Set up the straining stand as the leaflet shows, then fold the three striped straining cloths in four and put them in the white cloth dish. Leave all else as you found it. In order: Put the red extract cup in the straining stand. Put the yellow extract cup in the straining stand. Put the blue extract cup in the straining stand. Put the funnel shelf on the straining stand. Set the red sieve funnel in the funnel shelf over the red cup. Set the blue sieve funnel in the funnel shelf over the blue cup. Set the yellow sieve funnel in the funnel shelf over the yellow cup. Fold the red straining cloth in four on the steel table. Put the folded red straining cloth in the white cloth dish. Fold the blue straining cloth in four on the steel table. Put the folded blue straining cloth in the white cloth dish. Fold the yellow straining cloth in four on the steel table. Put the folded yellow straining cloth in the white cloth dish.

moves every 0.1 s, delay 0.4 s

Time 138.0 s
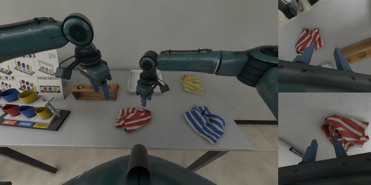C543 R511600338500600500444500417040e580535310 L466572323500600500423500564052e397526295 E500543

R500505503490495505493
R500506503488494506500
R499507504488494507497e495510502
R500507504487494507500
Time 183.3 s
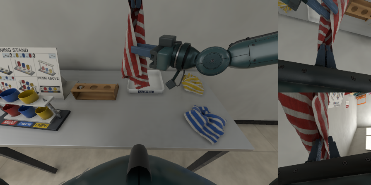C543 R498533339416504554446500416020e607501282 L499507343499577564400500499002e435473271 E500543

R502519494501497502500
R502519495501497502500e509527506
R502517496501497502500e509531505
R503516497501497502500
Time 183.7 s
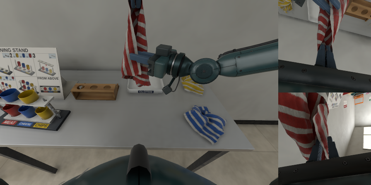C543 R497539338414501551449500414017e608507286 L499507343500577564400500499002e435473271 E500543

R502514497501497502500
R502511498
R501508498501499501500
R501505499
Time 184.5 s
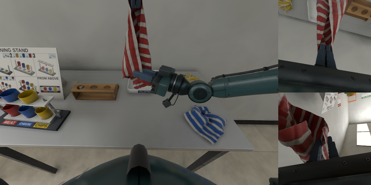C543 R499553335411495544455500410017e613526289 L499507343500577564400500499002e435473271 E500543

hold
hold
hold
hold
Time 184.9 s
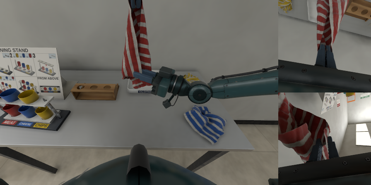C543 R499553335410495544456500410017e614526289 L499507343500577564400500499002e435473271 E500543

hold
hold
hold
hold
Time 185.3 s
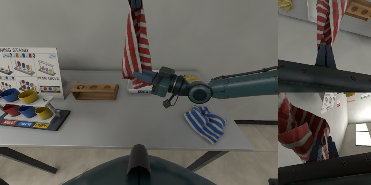C543 R499553335410495544456500410017e614526289 L499507343500577564400500499002e435473271 E500543

hold
hold
hold
hold
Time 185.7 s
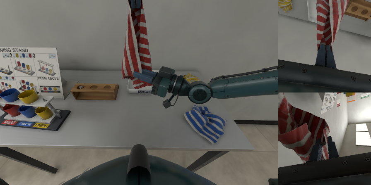C543 R499553335410495544456500410017e614526289 L499507343500577564400500499002e435473271 E500543

hold
hold
hold
R500500500500500500484
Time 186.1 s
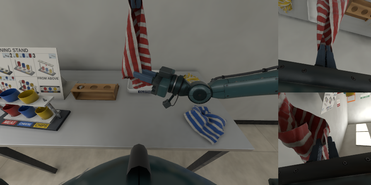C543 R499553335410495544456500410017e614526289 L499507343500577564400500499002e435473271 E500543

hold
hold
hold
hold
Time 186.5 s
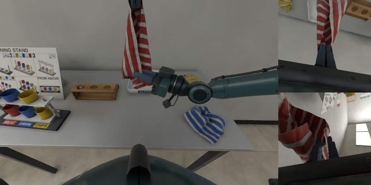C543 R499553335410495544456500410017e614526289 L499507343500577564400500499002e435473271 E500543

hold
hold
hold
hold
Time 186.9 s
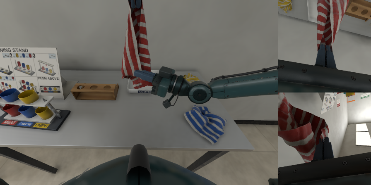C543 R499553335410495544456500410002e614526289 L499507343500577564400500499002e435473271 E500543

hold
R501500499500499498500 L499502500499499499500
R503500499499499496500 L497503499498497498500
R505500499499498493500 L495505499497495497500
R506500498499497490500 L494507499496494497500
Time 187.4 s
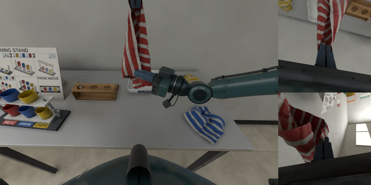C543 R499553335410495544456500410002e614526289 L499507343500577564400500499002e435473271 E500543

R508501497499496488500 L493509498495493496500
R509501496498495486500 L492511498494492495500
R510500497498495484500e513519487 L492511498494491494500
R512501499498496483500e514530491 L491512498494491494500
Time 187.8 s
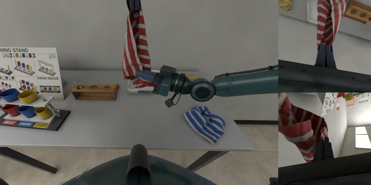C543 R500553334409501542458502409002e615525287 L498508343499578562400503495002e434473271 E500543

R513502498498496484500e508519494 L492512497494491494500
R512501497498495484500 L492511497493491494500
R511500496499495484500 L491511497493491494500
R511500496499495485500 L491512498494491495500
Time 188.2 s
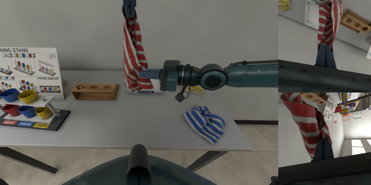C543 R504554333409521536465508407002e620526282 L495513342498583555402509483002e432474273 E500543

R510501498498497485500 L493512498495489495500
R509500499498498486500 L494511498496487495500e499499498
R507500501499498488500 L494512497497486495500
R506500501499499488500 L495512497497485495500e497502503
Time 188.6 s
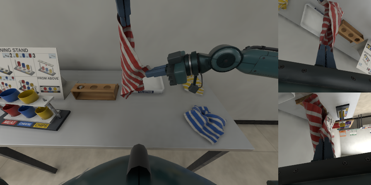C543 R510554332415544529474513404002e622530280 L491518341499589546406516468002e429476274 E500543

R506500501499500488500 L495512498497484495500e495506507
R506500502499500488500 L495512499497484495500
R505500502499499489500 L496512498498485495500
R506499501499499489500 L496512497498485495500
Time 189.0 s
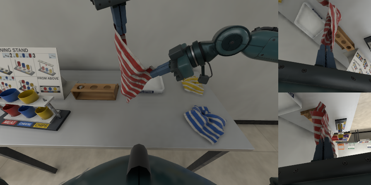C543 R514554332425561525481516403002e620525281 L488523340498591541416520450002e428476274 E500543

R506499501499499489500e490485504 L495512497498484495500
R506499501499499488500 L495513498497484495500e497503504
R506499501500500488500 L496513498497485495500e494507508
R506499502500500489500 L496512498497485495500e495506506
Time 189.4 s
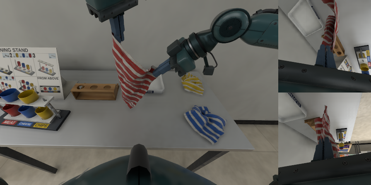C543 R516554332437574523484517403002e617519283 L486528339496593536432524431002e427477276 E500543

R506499502499499489500 L496512498498484495500
R506499501499499489500 L496512498498484495500
R507499501499499488500 L496512497497485495500
R507499501499499488500 L495512497497485495500
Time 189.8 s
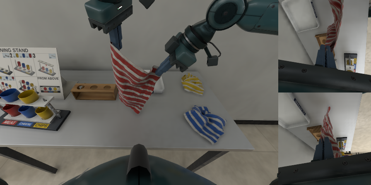C543 R519553333451584522488519402002e612513285 L484534338495595531452525416002e425479278 E500543

R506498502499500489500 L496512498497484495500
R506498502499500489500 L496513498497484495500
R506499501499499489500 L496512498498485495500
R506498501500499489500 L496511498498485496500e499499498
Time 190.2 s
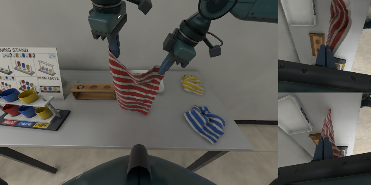C543 R522553333466592520492519402002e607508287 L482539336495596526476525406002e424480278 E500543

R506498501500500490500 L497510498498487496500e500498498
R506499501499500491500 L498509498498489496500
R504499501499499493500 L497508499498490497500
R503499501500499494500 L497507499499492498500
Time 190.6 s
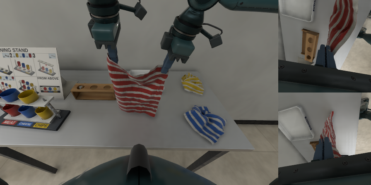C543 R525552334482597518496518402002e601504289 L481545335497598522501522402002e423481279 E500543

R502499500500500496500 L499504499499494498500
R502499500500500497500 L500502499499496499500
L500502500
L500501500500499500500
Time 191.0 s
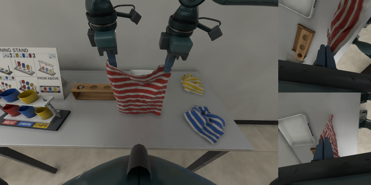C543 R527551334495598517499517402002e597501291 L479549335499598518520518404002e422481278 E500543

hold
hold
hold
hold
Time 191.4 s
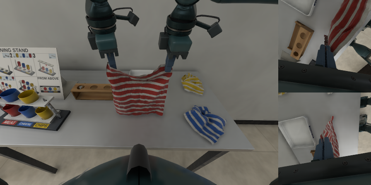C543 R528551335500598518500518402002e595500291 L479551334499599517526517405002e422481279 E500543

hold
hold
hold
hold
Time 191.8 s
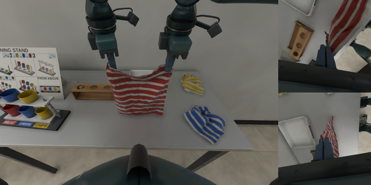C543 R528551335500598518500518402002e595500291 L479551334499598517527517405002e422481279 E500543

hold
hold
hold
hold
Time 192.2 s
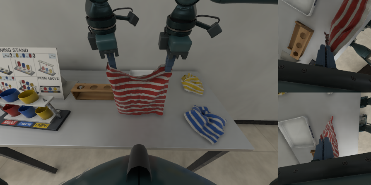C543 R528551334500598518500518402002e595500291 L479551334499598517527517405002e422481279 E500543

hold
hold
hold
hold
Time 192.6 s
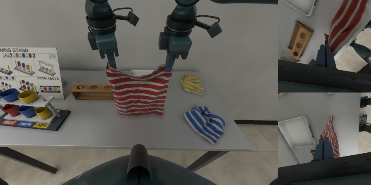C543 R528551334500598518500518402002e595500291 L479551334499598517527517405002e422481279 E500543

hold
hold
hold
hold
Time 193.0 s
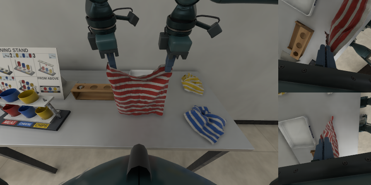C543 R528551334500598518500518402002e595500291 L479551334499598517527517405002e422481279 E500543

hold
hold
hold
hold
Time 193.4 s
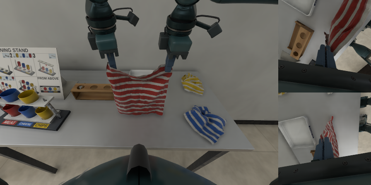C543 R528551334500598518500518402002e595500291 L479551334499598517527517405002e422481279 E500543

hold
hold
hold
hold
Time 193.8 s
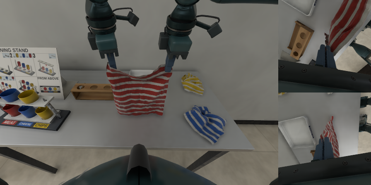C543 R528551334500598518500518402002e595500291 L479551334499598517527517405002e422481279 E500543

hold
hold
R501500498499500500500 L500500498
R503499496 L500500496499500500500
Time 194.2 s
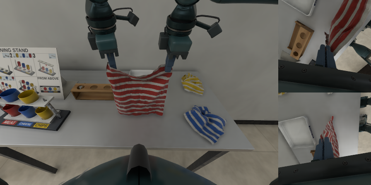C543 R528551334500598518500518402002e595500291 L479551334499598517527517405002e422481279 E500543

R504499494498500500500e503497496 L500499495498500500500
R505499493498500500500 L501499493498500500500
R507499492498500500500 L501499491498500500500
R508498490497500500500 L501498490497500500500
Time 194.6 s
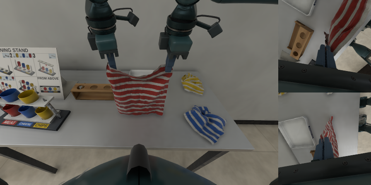C543 R528551334500599517500517401002e595500291 L479551334499599517526517405002e422481278 E500543

R507498490497499500500 L501498490497500500500
R506499492497499500500 L500499491497500500500
R506499493497500500500 L501499493
R505499494 L501499494498500499500
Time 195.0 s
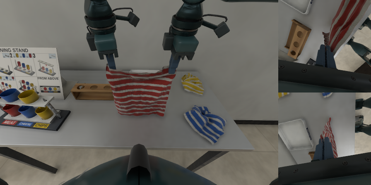C543 R531551330500599514500514401002e597499289 L479550330499599514526514404002e422481278 E500543

R504500495499500500500 L500500495498500500500
R502500496 L500500497
hold
hold
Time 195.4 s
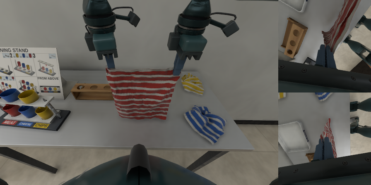C543 R533550327500600510500510400002e600500287 L480550327500599510526510404002e421480277 E500543

hold
hold
hold
hold
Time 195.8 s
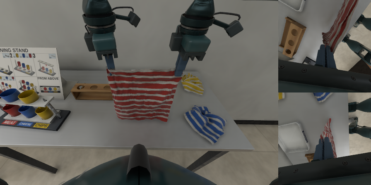C543 R534550326500600509500509400002e601500287 L480550326499600509526509404002e421480277 E500543

hold
hold
hold
hold
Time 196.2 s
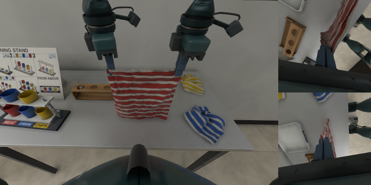C543 R534550326500600509500509400002e601500287 L480550326499600509526509404002e421480277 E500543

hold
hold
hold
hold
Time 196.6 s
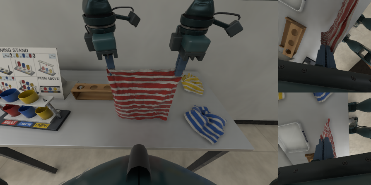C543 R534550326500600509500509400002e601500287 L480550326499600509526509404002e421480277 E500543

R500503502499500500500 L500503501499500500500
R500506504498500500500 L500506504
R500510507498500500500 L500510507498500500500
R500512509498500499500 L501512509497499500500
R500514513498500499500 L501514513497499500500
R500514517498500500500e493505508 L500514517498500499500e507508513
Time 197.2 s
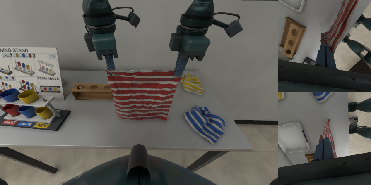C543 R534550326500600508500508400002e601500287 L480550326500600509526508404002e421481278 E500543

R500513519497500501500 L500513519498500499500
R500512520497500500500 L500512520498500500500
R500513520498500500500 L500512521497500500500
R500513520498499500500 L500513520
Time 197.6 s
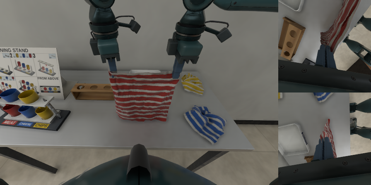C543 R534555330501600505500505400002e599503290 L480555330499600505527505404002e423484282 E500543

R500514520 L500515519499501500500
R500516518 L500516518e502519516
R500517518 L500516518500502500500
R500517518e492507507 L500516518
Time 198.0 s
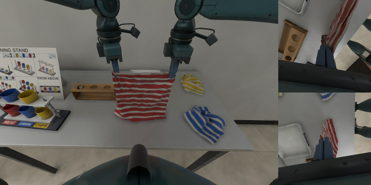C543 R534561339500600501500501400002e595506295 L480561339500600501526501404002e426488289 E500543

R500516517 L500517518500501500500
R500516517 L500517517500502500500
R500517518 L500517517
R500517518 L500517518500502500500
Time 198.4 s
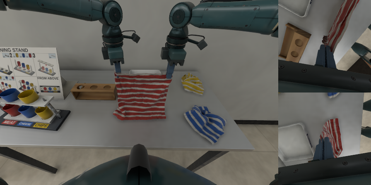C543 R534568347500600499501499400002e592511299 L480568347500600500525500403002e428496296 E500543

R500517517 L500516518
R500516516 L500516517501502500500e503520511
R500515515 L499515516
R500513514 L499513514500501500500
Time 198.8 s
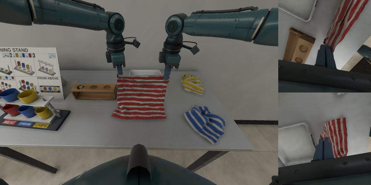C543 R534575355500600500501500400002e588515303 L480575355500600500522500403002e431502301 E500543

R500511512 L501510511
R500508509 L501509509500501500500
R500506506 L500507507
R500504505 L500504505
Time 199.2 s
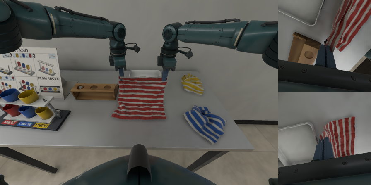C543 R534583363500600500501500400002e583520306 L480583363500600500520500402002e434511306 E500543

R500503503 L500502502
hold
L500500500
hold
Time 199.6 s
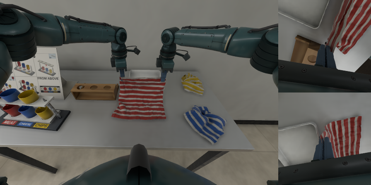C543 R534587367500600500501500400002e580523308 L480587367500600500518500402002e436515308 E500543

hold
R500501497501500500500 L500501498501501500500
R500503494503500500500 L500503495503502500500
R501505491505500500500e513493494 L499505491505503500500
R500506489506500500500e514492493 L499506488506504501500
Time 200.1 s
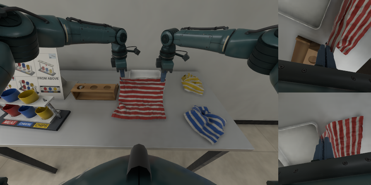C543 R534587368500600500501500400002e580524309 L480587368500600500518500402002e437516308 E500543

R500508486508500500500e517493492 L499508486508504501500
R501510483509500500500 L500510484509505501500
R500510482510500500500 L500510482510506501500
R500510482510500500500 L499510482510505501500
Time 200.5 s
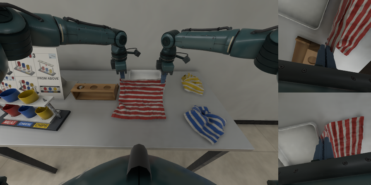C543 R534589365500600504501504400002e583522307 L480588366500600505516505401002e434514307 E500543

R500510482510500500500 L499511481510505501500e489494494
R500511482510500500500 L500511482510506501500e487500496
R500510484509500500500 L501509485509505501500e490503498
R500509486508500500500 L503511484506506501500e477528505
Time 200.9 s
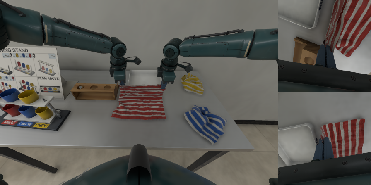C543 R534593358500598518500518402002e591520303 L480593359499598519508519402002e428508303 E500543

R501509488507500500500 L503511485506506502500e459566510
R500510489507500500500 L498510491508503502500e461584507
R499512488507500500500e500501500 L495509495509502502500e475567501
R500514487508500499500e500499501 L497512492510503503500e487549497
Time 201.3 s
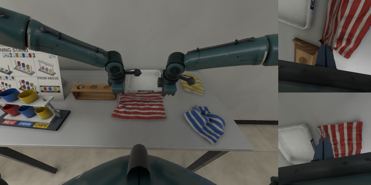C543 R534597351500594533500533406002e596518300 L480597351499594533500533406002e424506301 E500543

R501515487510500499500e500508503 L499515489510505504500e492543496
R500516487510500500500e504519504 L499516489510505503500e494539494
R500515487509500500500e506526503 L500516489510505503500e497533493
R500513488509500500500e504524503 L500514489509504503500e498529493
